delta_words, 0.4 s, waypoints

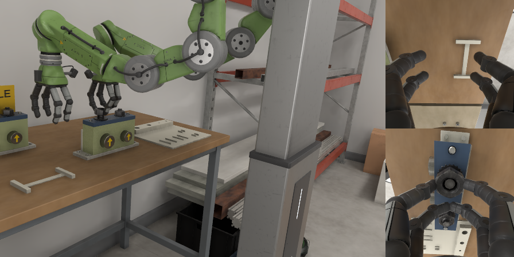R -288 270 1219, 0 100 0, -88 0 48, 33, tips 19 -24 146, 18 25 146, -18 5 141, -18 -6 140. L -397 262 1022, 1 100 0, 82 -1 -57, 70, tips 18 43 146, 18 -43 146, -18 -43 146, -18 43 147. Base. Camera 426, 2 25 97, 100 -9 0

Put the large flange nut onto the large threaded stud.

R right 2 near 2 cw 11 close 15t499521492i499468487m500492496r500509495 L right 0 open 1t500500500m500500500r500501500 B500500500
